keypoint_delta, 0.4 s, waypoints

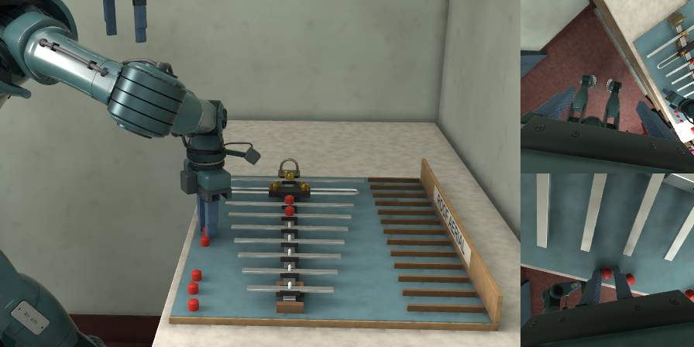R -95 535 1171, -1 100 0, 46 0 -89, 23. L -279 227 1466, 0 100 0, 64 0 -77, 110. Base. Camera 564, 0 34 94, 100 0 0

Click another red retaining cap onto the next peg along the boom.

R499500500510501481491501519 B500500500
